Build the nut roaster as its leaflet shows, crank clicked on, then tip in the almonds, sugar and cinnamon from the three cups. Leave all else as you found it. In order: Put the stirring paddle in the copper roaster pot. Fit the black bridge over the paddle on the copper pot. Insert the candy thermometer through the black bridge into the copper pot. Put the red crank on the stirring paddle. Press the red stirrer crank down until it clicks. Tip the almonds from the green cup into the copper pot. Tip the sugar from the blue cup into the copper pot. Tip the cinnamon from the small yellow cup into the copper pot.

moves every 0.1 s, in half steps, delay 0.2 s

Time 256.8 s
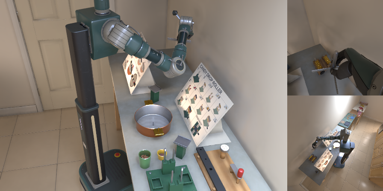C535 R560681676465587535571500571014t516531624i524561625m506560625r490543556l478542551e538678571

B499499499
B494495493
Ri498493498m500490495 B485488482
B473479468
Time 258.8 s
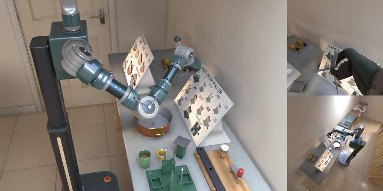C535 R559681573480587546592500539014t515531624i523561625m507560625r490543556l478542551e499678483

hold
hold
hold
Rt500516495i500494498m499490495
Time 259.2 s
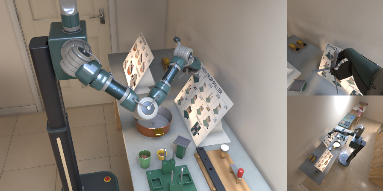C535 R558681572481587546592500539014t515531624i523561625m507560625r490543556l478542551e498678483

R489504496500496500500
R464526480500482500500
R436552464500466500500
R421568456500458497500
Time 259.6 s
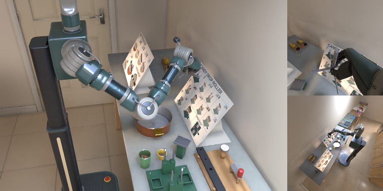C535 R556683571478587545590500543014t515532624i524561625m506560625r490543556l478542551e497680481

R421572456500458497500
R426576459502460499500
R429580462500462500500
R431584465500464500500
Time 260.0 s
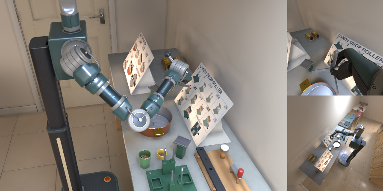C535 R540697561468587537574499567014t515531624i524561625m506560625r490543556l478542551e487686468

R433586464500464500500
R436588464500466500500
R436586464500466500500
R437586466499466498500
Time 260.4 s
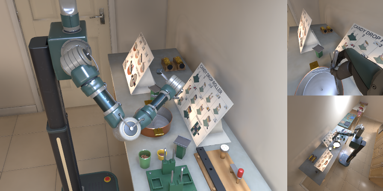C535 R527715553460587528556498583014t515531624i524561625m506560625r490543556l478542551e478690461

R439584469500468497500
R453580476502476499500
R468570485500484500500
R485556494
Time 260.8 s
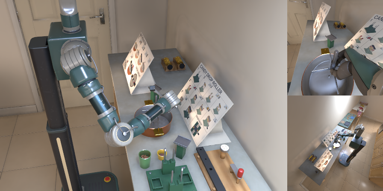C535 R515733547456588520537498593014t515531624i524561625m506560625r490543556l478542551e471693457

R494540499
R497522500
hold
R497498502
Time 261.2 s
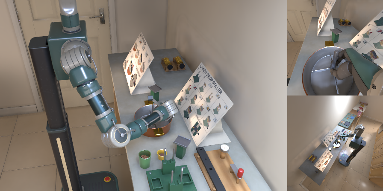C535 R514742545455588518534498594014t515531624i524561625m506560625r490543556l478542551e469695458

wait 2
R498498501
R498498501500498500500t502516495m499489494
R500498500
hold
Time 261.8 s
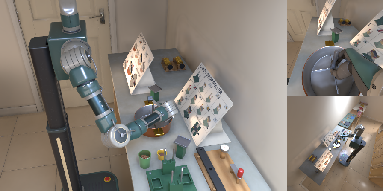C535 R513742546455588518534498594014t515531624i524561625m506560625r490543556l478542551e469695459

hold
hold
R501504504504498499500
R502510506510496500500
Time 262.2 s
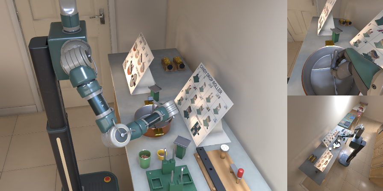C535 R514742545455588518533498594014t516531624i524561625m506559625r490543556l478542551e469695459

R502514506
R500512503503498500500
R498512501
R497514500t500516495
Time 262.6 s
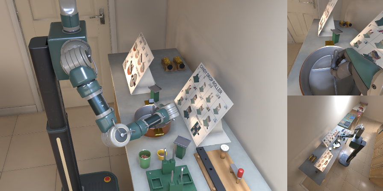C535 R514744546455587521531494595014t516531624i524561625m506559625r490543556l478542551e469696461

R497522500
R498528501
R498526501
R498516501
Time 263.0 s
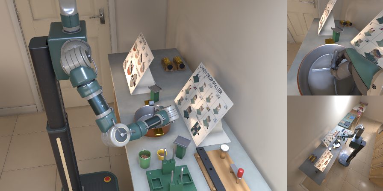C535 R514748546454587521531494595014t516531624i524561625m506559625r490543556l478542551e468697462

hold
hold
hold
Rt499508498i499497499m500495498
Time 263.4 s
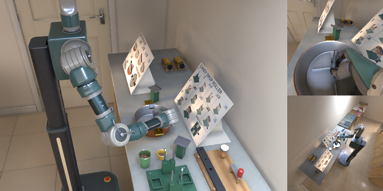C535 R514751546454587521531494595014t516531624i524561625m506559625r490543556l478542551e468698463

Rt500499500i500499500m500499500
R497498502i500501500m500501500
Rt500499500i500502500m500502500
Rt500499500i500503500m500503500
